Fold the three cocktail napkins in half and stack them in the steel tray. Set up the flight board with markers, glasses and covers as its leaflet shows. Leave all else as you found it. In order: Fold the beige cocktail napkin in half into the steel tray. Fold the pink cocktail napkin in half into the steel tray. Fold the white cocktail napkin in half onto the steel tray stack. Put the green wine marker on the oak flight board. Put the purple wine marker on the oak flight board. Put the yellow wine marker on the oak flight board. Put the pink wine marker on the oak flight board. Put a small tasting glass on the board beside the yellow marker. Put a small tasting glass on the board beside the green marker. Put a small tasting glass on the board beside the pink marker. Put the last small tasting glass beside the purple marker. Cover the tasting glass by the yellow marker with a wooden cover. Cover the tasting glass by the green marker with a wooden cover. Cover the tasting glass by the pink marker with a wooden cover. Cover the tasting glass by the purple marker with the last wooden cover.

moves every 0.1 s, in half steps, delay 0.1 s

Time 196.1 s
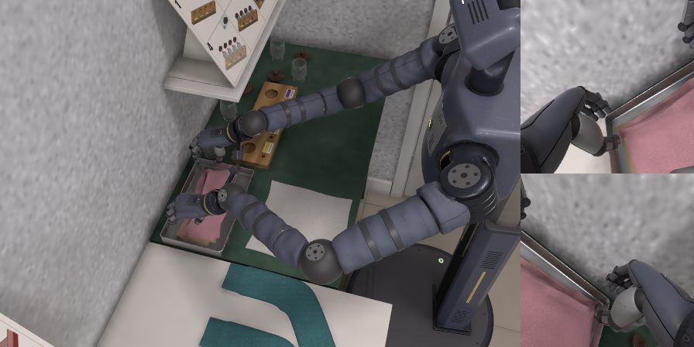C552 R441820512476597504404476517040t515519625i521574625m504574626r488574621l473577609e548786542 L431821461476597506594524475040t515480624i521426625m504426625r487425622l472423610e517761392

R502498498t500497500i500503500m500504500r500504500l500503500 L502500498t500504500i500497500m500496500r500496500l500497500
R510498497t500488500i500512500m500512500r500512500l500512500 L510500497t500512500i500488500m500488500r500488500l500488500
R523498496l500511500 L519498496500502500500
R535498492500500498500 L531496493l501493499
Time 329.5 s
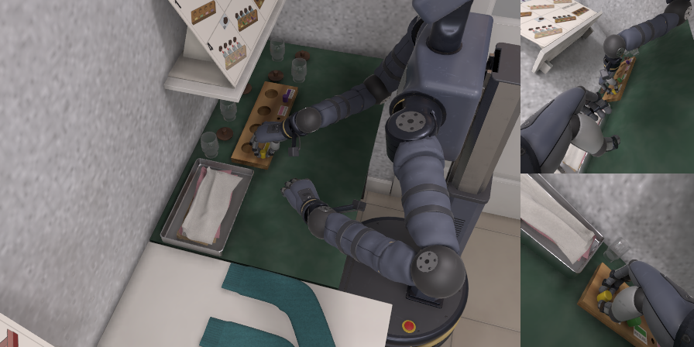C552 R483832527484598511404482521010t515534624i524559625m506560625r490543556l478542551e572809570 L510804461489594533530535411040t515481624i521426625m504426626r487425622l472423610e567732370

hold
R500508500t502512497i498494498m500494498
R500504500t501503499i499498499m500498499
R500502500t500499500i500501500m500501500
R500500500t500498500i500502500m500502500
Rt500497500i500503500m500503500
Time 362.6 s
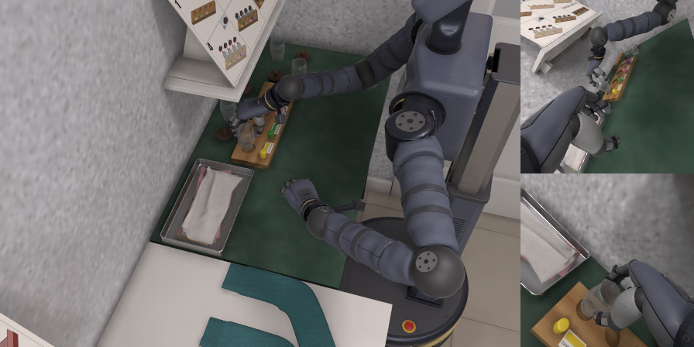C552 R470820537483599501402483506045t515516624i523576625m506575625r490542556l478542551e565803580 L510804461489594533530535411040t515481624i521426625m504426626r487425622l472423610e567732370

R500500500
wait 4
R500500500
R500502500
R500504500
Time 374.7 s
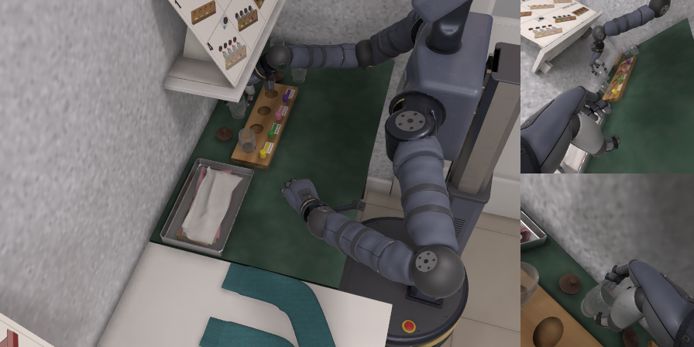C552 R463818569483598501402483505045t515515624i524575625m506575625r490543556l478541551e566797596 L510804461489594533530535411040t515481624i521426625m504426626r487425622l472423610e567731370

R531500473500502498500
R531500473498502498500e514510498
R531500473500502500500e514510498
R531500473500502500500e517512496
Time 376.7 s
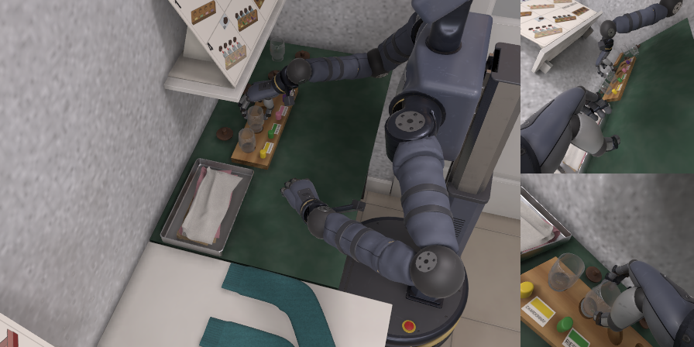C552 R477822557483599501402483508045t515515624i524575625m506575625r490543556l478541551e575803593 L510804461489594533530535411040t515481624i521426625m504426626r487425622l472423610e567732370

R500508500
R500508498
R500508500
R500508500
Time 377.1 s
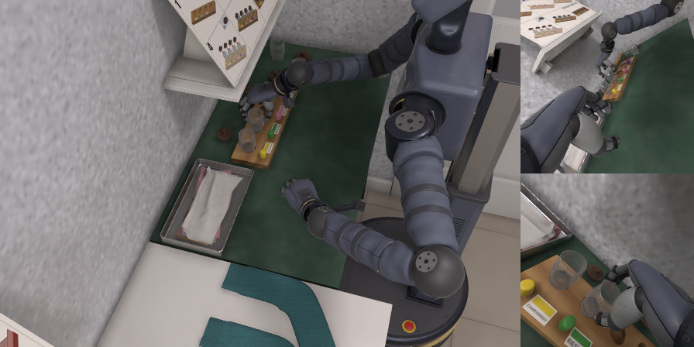C552 R477823557483599501402483508045t515515624i524575625m506575625r490543556l478541551e576803593 L510804461489594533530535411040t515481624i521426625m504426626r487425622l472423610e567732370

R500508500
R500508500
R500506500
R502504500
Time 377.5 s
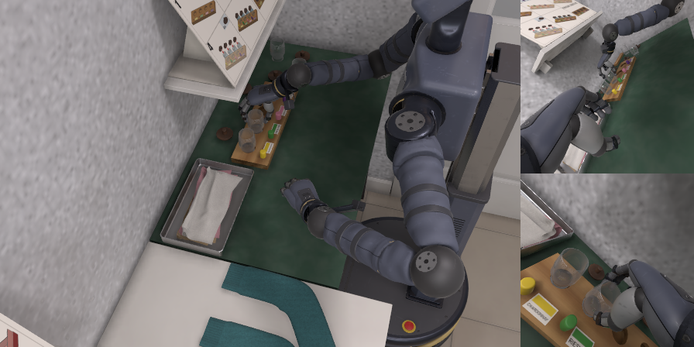C552 R476825557483598501402483508045t515515624i524575625m506575625r490543556l478541551e576804593 L510804461489594533530535411040t515481624i521426625m504426626r487425622l472423610e567732370

R502506500
hold
hold
R500502500t500512499i500495500m500494499
R500500500t500504500i500498500m500498500
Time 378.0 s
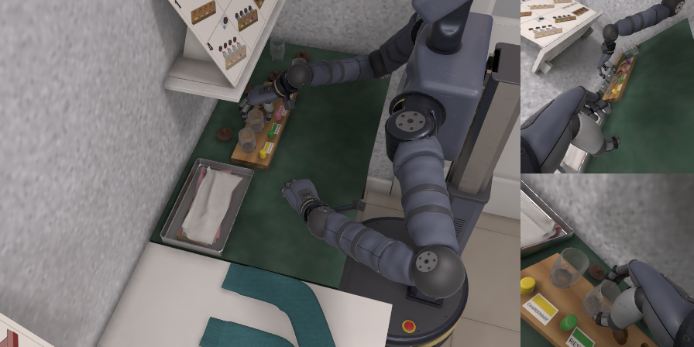C552 R476825557482598501402482508045t515515624i524575625m506576625r490543556l478541551e577804593 L510804461489594533530535411040t515481624i521426625m504426626r487425622l472423610e567732370

Rt500499500i500501500m500501500
Rt500498500i500502500m500502500
Rt500497500i500503500m500503500
Rt500496500i500504500m500504500
Rt500493500i499508500m500508500r500498504l500500503
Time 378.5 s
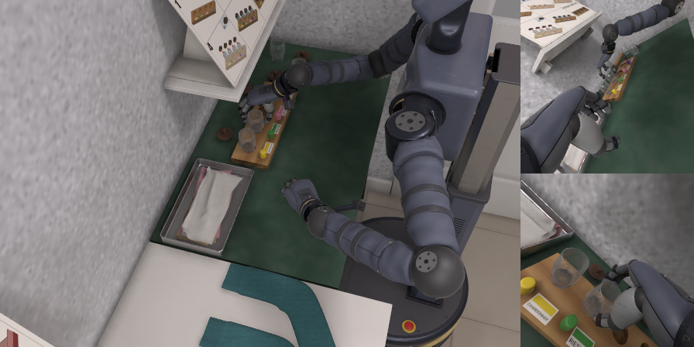C552 R476825557483599501402483508051t515512625i524578626m506579626r490543556l478541551e576804593 L510804461489594533530535411040t515481624i521426625m504426626r487425622l472423610e567732370

Rt500495500r500499504l500499503
Rt500498500r500498507l501498506
Rl501499503
Rr500500504l500500503
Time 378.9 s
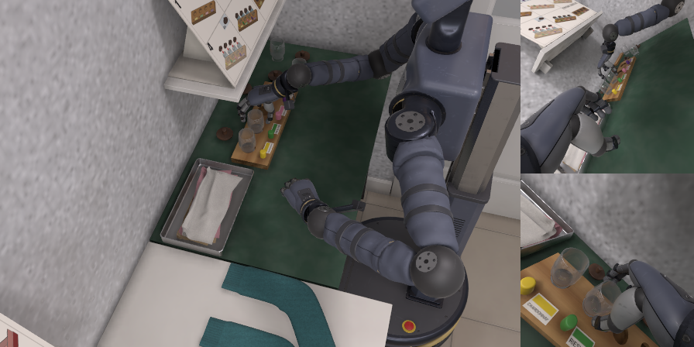C552 R476825557483599501402483508063t514507625i523585626m506586626r490541561l478540556e577804593 L510804461489594533530535411040t515481624i521426625m504426626r487425622l472423610e567732370

R500496500r500500502l500500502
R500486500r500500502
R500474500r500500502
R500464500r500500502l501500501
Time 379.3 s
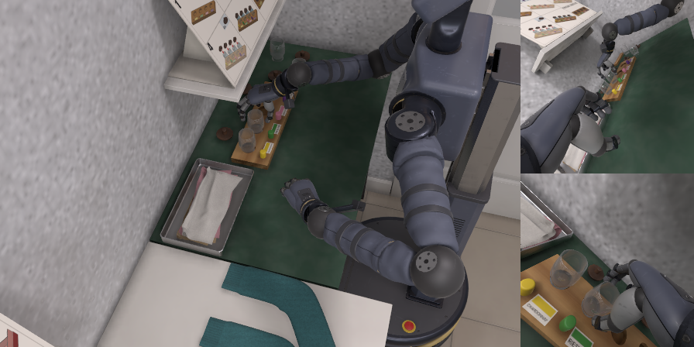C552 R476823557483598501402483508063t514508625i523585626m506586626r490540565l478540558e576804593 L510804461489594533530535411040t515481624i521426625m504426626r487425622l472423610e567732370

R502454504500502500500
R510450517500506500500
R519458530500508500500l500499501
R529478548500512500500
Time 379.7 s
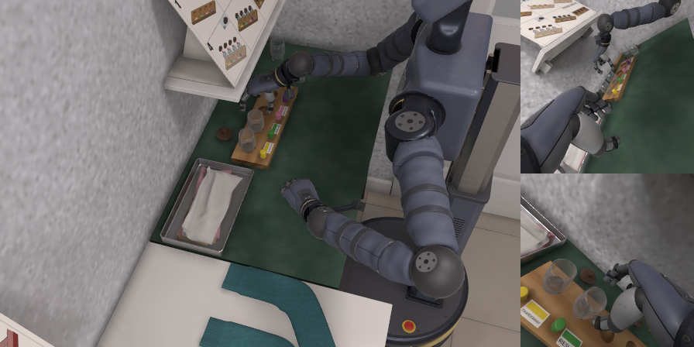C552 R478814559483598502402483511063t514508625i523585626m506586626r490541566l479540559e574802594 L510804461489594533530535411040t515481624i521426625m504426626r487425622l472423610e567732370

R536494560500516498500e535496532
R537502563500518498500e541496533
R537500563500516500500
R537502563500516500500
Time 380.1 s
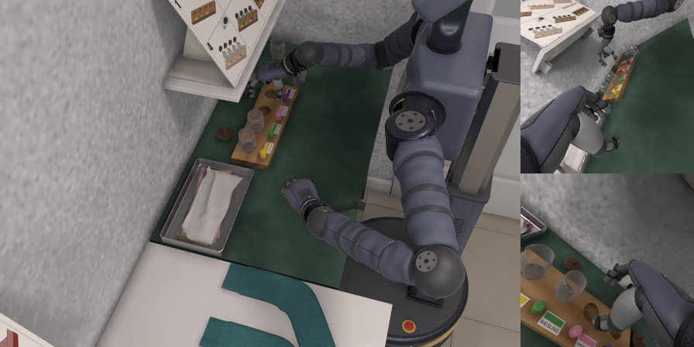C552 R485812571483599504404483522063t514508625i523585626m506586626r490540566l478539560e580801600 L510804461489594533530535411040t515481624i521426625m504426626r487425622l472423610e567732370

R537500563500518500500
R535502562500518500500
R537502563500516500500
R537502563500516500500
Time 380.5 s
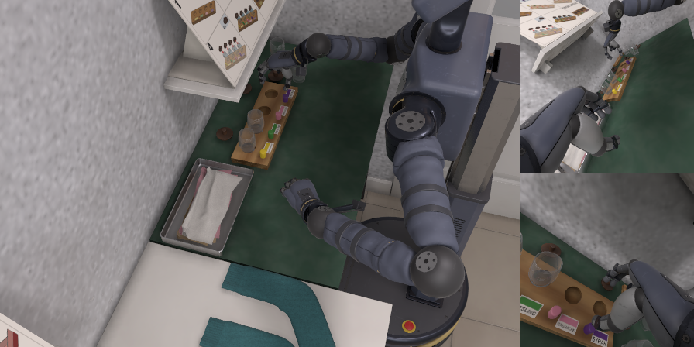C552 R493812585484598506408483534063t514508625i523585626m506586626r490540566l478539560e590801605 L510804461489594533530535411040t515481624i521426625m504426626r487425622l472423610e567732370

R537500563500518500500
R537500563500518498500
R537500563502516498500e542482525
R535502562502516500500e543482525
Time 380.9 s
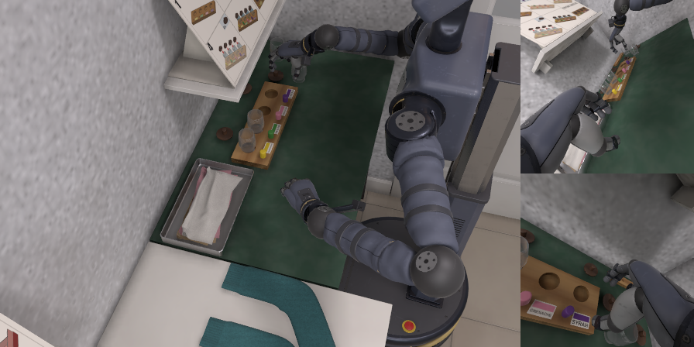C552 R501813599485599507412483545063t514508625i523585626m506586626r490540566l478539560e600799610 L510804461489594533530535411040t515481624i521426625m504426626r487425622l472423610e567732370

R535502562500518500500e544482521
R537504563500516500500e544482517
R536508558500512500500e545482515
R531516548500508500500e543484513
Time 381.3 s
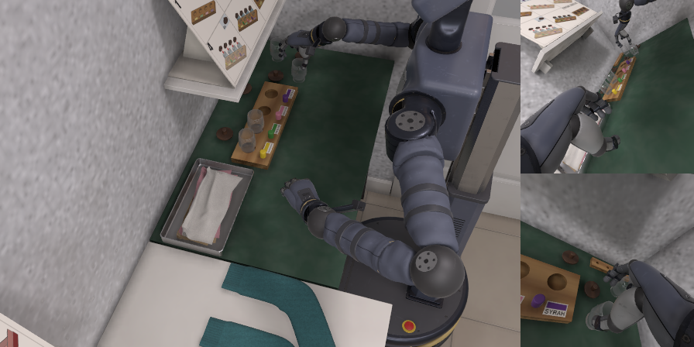C552 R509813612486598510418483555063t514508625i523585626m506586626r490540566l478539560e609794615 L510804461489594533530535411040t515481624i521426625m504426626r487425622l472423610e567731370

R524518539
R517516528
R510512517
R505508509
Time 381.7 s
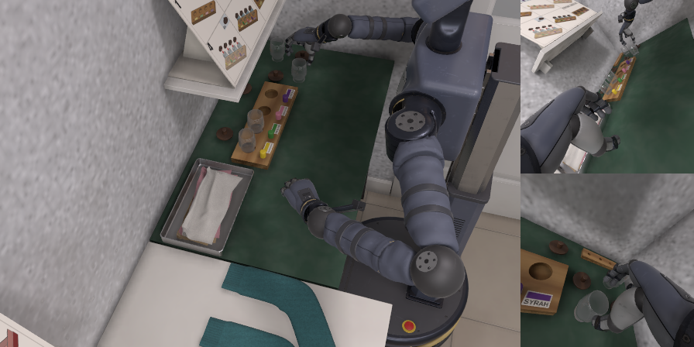C552 R514817620486598510420483557063t514508625i523585626m506586626r490540566l478539560e617791617 L510804461489594533530535411040t515481624i521426625m504426626r487425622l472423610e567732370

hold
hold
hold
Re498516484
Re494538461
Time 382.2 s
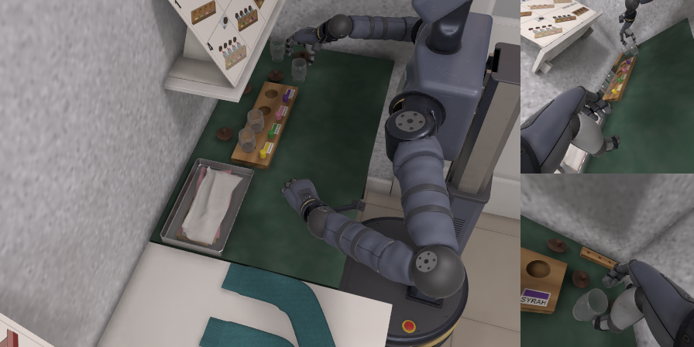C552 R514817620486598510420483557063t514508625i523585626m506586626r490540566l478539560e619791617 L510804461489594533530535411040t515481624i521426625m504426626r487425622l472423610e567732370

Re492550445
Re487552438
Re483548436
Re479544433
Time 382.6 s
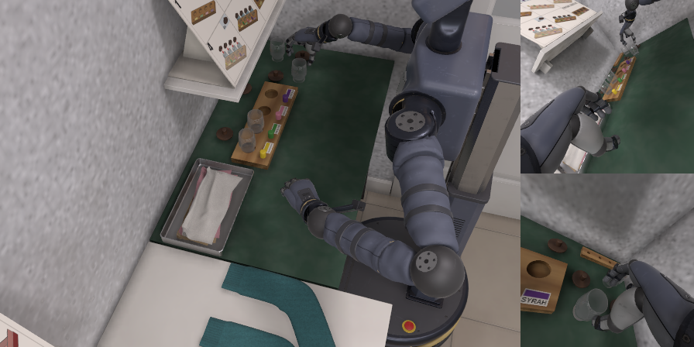C552 R514817620486598510420483557063t514508625i523585626m506586626r490540566l478539560e617800607 L510804461489594533530535411040t515481624i521426625m504426626r487425622l472423610e567732370

Re477540433
Re481528452
hold
hold
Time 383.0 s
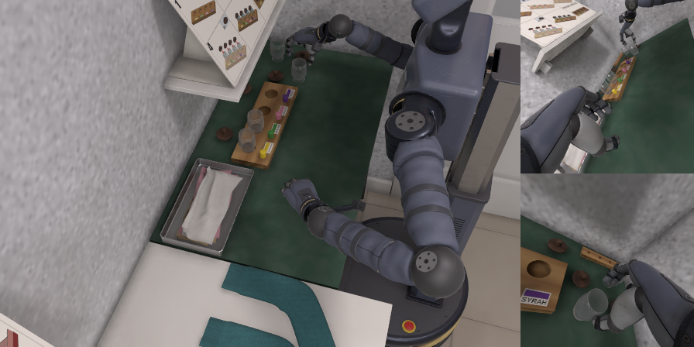C552 R514817620486599510420483557063t514508625i523585626m506586626r490540566l478539560e613808594 L510804461489594533530535411040t515481624i521426625m504426626r487425622l472423610e567732370

R500502500
R500506500
R500512500
R498516500
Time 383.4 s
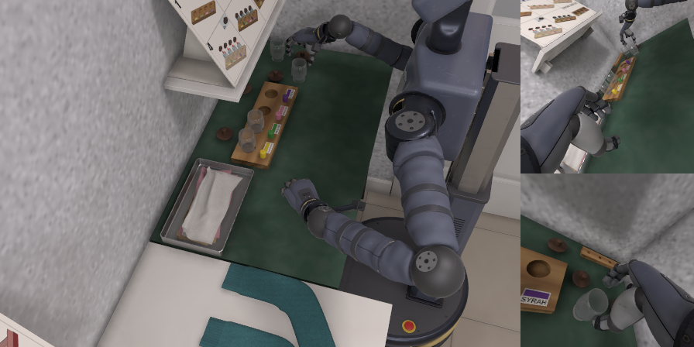C552 R514818620486598510420483557063t514508625i523585626m506586626r490540566l478539560e613808594 L510804461489594533530535411040t515481624i521426625m504426626r487425622l472423610e567732370

R498520500
R500524500
R500526500
R500524500
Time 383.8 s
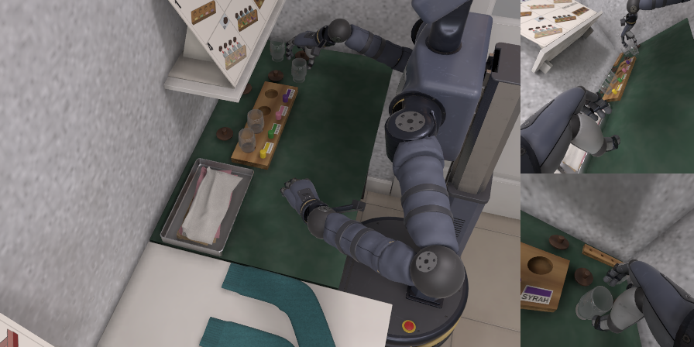C552 R514822620486599510420483557063t514508625i523585626m506586626r490540566l478539560e614809592 L510804461489594533530535411040t515481624i521426625m504426626r487425622l472423610e567732370

R500520500
R500518500
R500514500
R500508500
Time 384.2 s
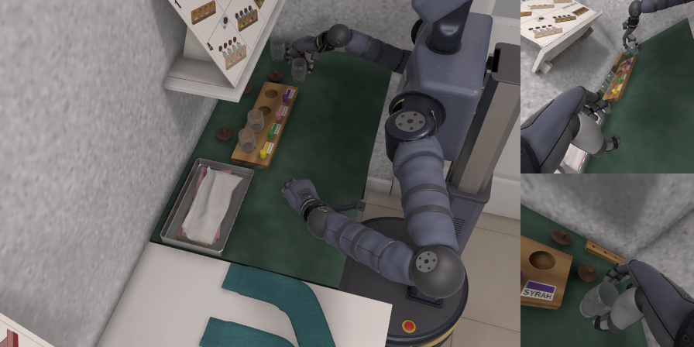C552 R514827620486598510420483557063t514508625i523585626m506586626r490540566l478539560e616809591 L510804461489594533530535411040t515481624i521426625m504426626r487425622l472423610e567732370

R500504500
hold
hold
hold
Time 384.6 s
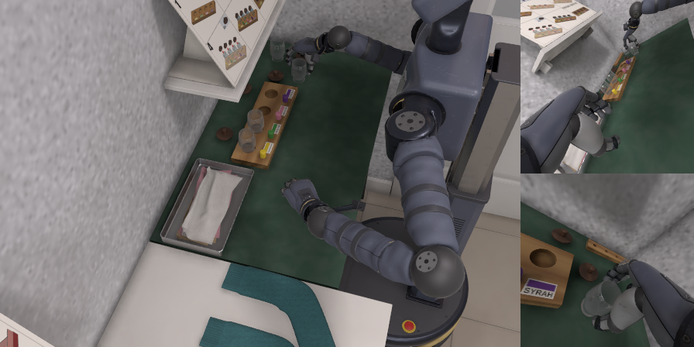C552 R514828620486598510420483557063t514508625i523585626m506586626r490540566l478539560e616810590 L510804461489594533530535411040t515481624i521426625m504426626r487425622l472423610e567732370

Rt501504500i500496500m500495500
hold
Rt500504500i500496500m500495500
Rt500504500i500496500m500495500
Rt500504500i500495500m500495500
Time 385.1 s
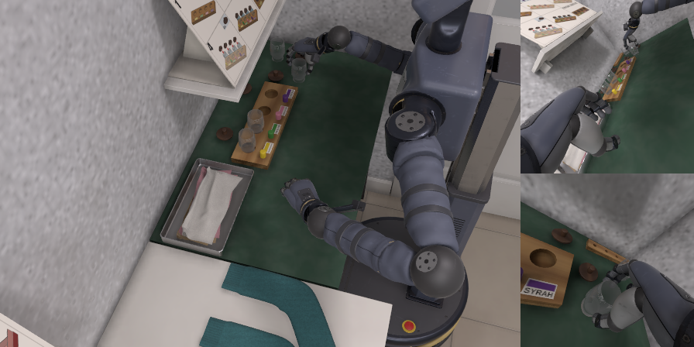C552 R514828620486598510420483557054t515512625i523581626m506581626r490540566l478539560e616810590 L510804461489594533530535411040t515481624i521426625m504426626r487425622l472423610e567732370

Rt500504500i500495500m500495500
Rt500504500i500495500m500494500
Rt500499500i500499500m500499500
Rt500506499i500498499m500498499r500500499l501500499
Rt501512498i500496499m500496498r500500497l501500497
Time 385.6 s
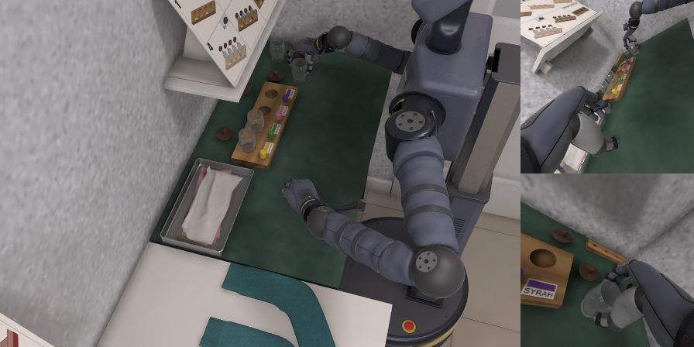C552 R514828620486598510420483557048t515513625i523577626m506576626r490540566l478539560e616810590 L510804461489594533530535411040t515481624i521426625m504426626r487425622l472423610e567732370

Rt501516498i500493499m500493498
Rt501514498r500500497
Rt501515498i499491499m500492498r500500497l501501497
hold
Ri499492499r500500497
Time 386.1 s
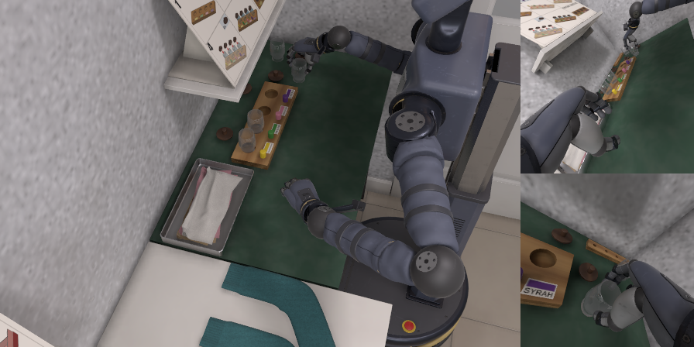C552 R514828620486598510420483557045t515516624i524576625m506576625r490540563l479539556e616810590 L510804461489594533530535411040t515481624i521426625m504426626r487425622l472423610e567732370

Rr500500497l500500498
hold
Rr500501497l500500498
hold
R500496500
R500490500r500501498l500501499
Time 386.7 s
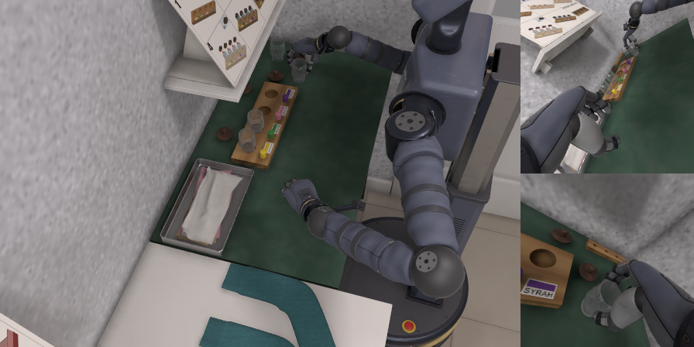C552 R514828620486598510420483557045t515516624i524576625m506576625r490541558l479540552e616810590 L510804461489594533530535411040t515481624i521426625m504426626r487425622l472423610e567732370

R500480500
R500472500502498500500
R500462500r500502499l500501499
R500456500
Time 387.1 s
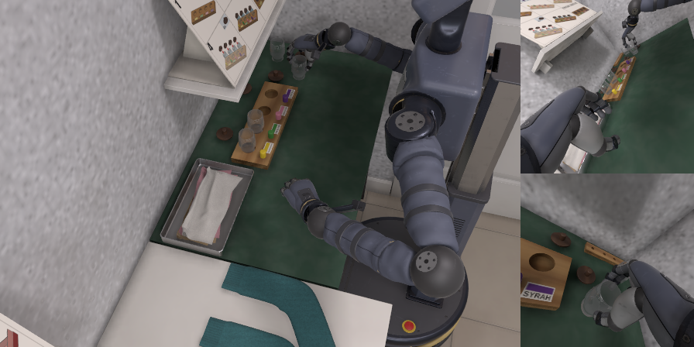C552 R514823620486598510419482556045t515515624i524576625m506575625r490542556l478541551e615809591 L510804461489594533530535411040t515481624i521426625m504426626r487425622l472423610e567732370

R492458495500498498500
R479470486500494498500
R468482476500492500500
R461494471500490500500
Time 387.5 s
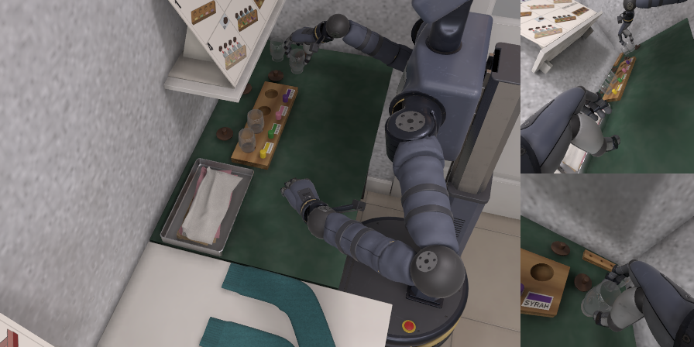C552 R511816618486598510418483554045t515515624i524576625m506575625r490543556l478541551e610808594 L510804461489594533530535411040t515481624i521426625m504426626r487425622l472423610e567732370

R459498471500490500500
R461500471500488500500
R461500471500488500500
R461500473498490500500
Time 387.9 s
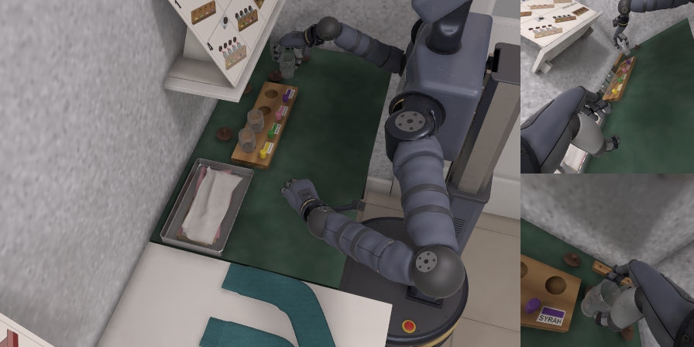C552 R502816612486598509414483547045t515515624i524576625m506575625r490543556l478541551e603809594 L510804461489594533530535411040t515481624i521426625m504426626r487425622l472423610e567732370

R461498471498490502500
R461500469500490502500
R465500468500488500500
R468500466500488500500
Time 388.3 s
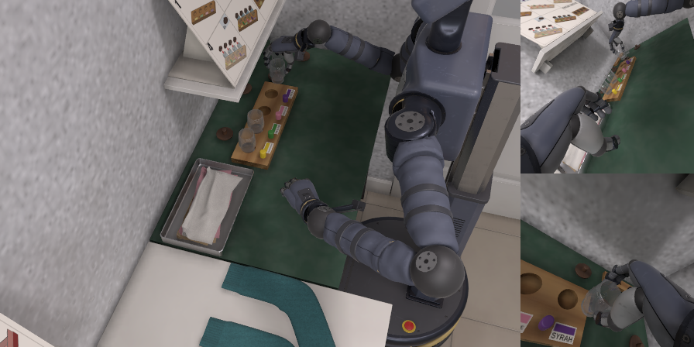C552 R494816606485599508410483541045t515515624i524576625m506575625r490543556l478541551e596809593 L510804461489594533530535411040t515481624i521426625m504426626r487425622l472423610e567732370

R472500463500490500500
R476502459500490500500
R481502456500488502500
R485502454500488502500
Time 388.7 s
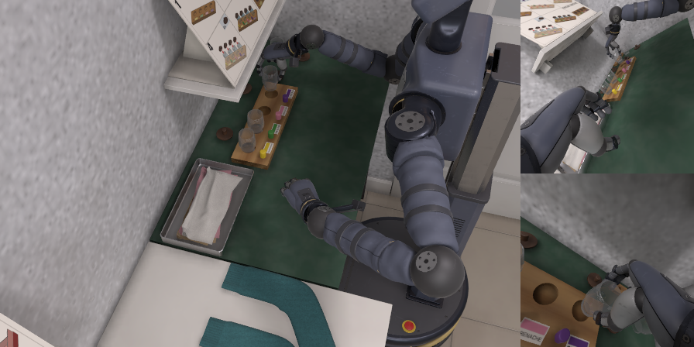C552 R488816597484599506407483533045t515515624i524576625m506575625r490543556l478541551e590809591 L510804461489594533530535411040t515481624i521426625m504426626r487425622l472423610e567732370

R489502453500490500500
R489502453500490500500
R489504453500490500500
R489504453500490500500
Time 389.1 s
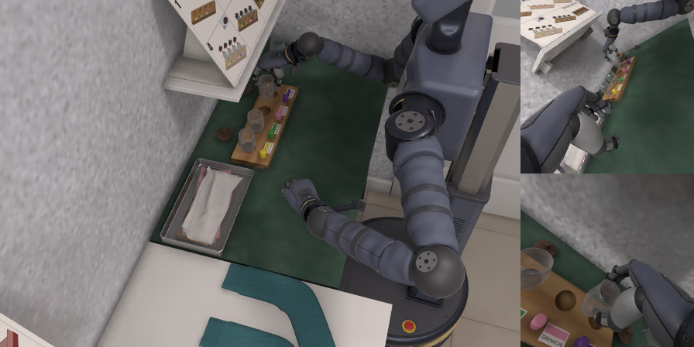C552 R485817587483598505405483525045t515515624i524576625m506575625r490543556l478541551e588809588 L510804461489594533530535411040t515481624i521426625m504426626r487425622l472423610e567732370

R489506458498492500500
R492512467498494500500
R495514475
R498512482
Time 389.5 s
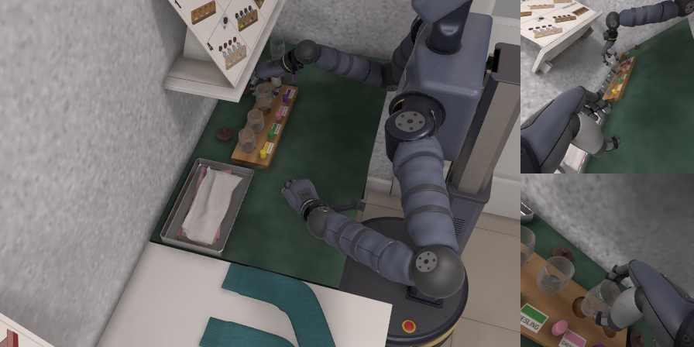C552 R483819579484599504404483521045t515515624i524576625m506575625r490543556l478541551e586810585 L510804461489594533530535411040t515481624i521426625m504426626r487425622l472423610e567732370

R499508490
hold
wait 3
R502502500
R500504500
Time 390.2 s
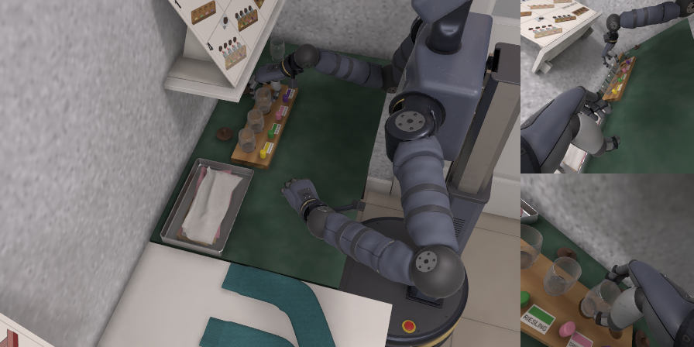C552 R483820577483599504404483521045t515515624i524576625m506575625r490543556l478541551e586811583 L510804461489594533530535411040t515481624i521426625m504426626r487425622l472423610e567732370

R500504500
R500506500
R500508500
R500510500
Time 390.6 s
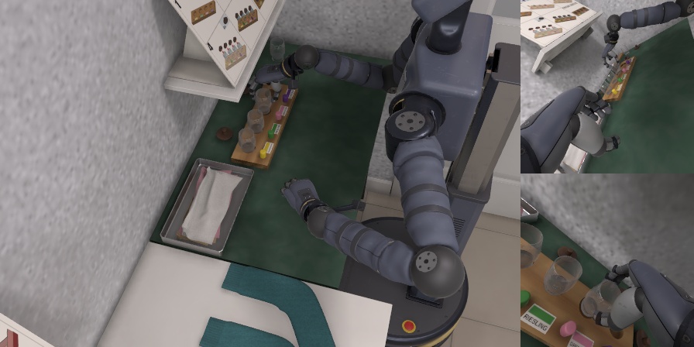C552 R483821577483599504404483521045t515515624i524576625m506575625r490543556l478541551e587811583 L510804461489594533530535411040t515481624i521426625m504426626r487425622l472423610e567732370

R500510500
R502510500
R502508500
R500508500502500500500
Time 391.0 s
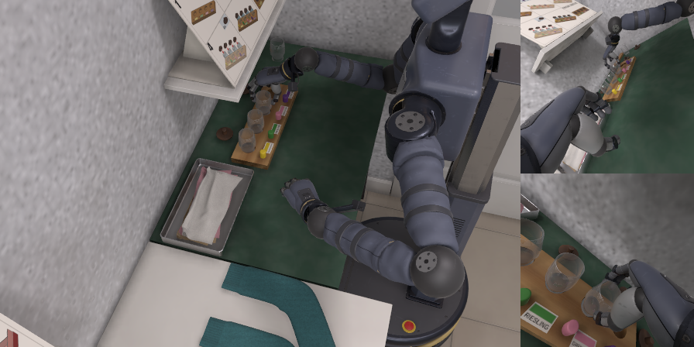C552 R483824577483599504404483521045t515515624i524576625m506575625r490543556l478541551e588811583 L510804461489594533530535411040t515481624i521426625m504426626r487425622l472423610e567732370

R500508500
R500506500
hold
R500506500
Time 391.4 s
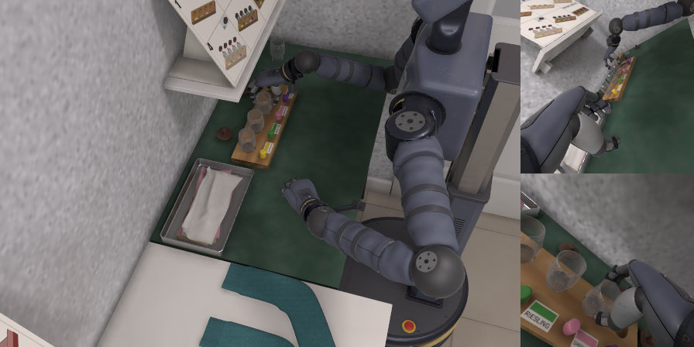C552 R483825577483598504404483520045t515516624i524576625m506576625r490543556l478541551e588811583 L510804461489594533530535411040t515481624i521426625m504426626r487425622l472423610e567732370

hold
hold
R500500500
hold
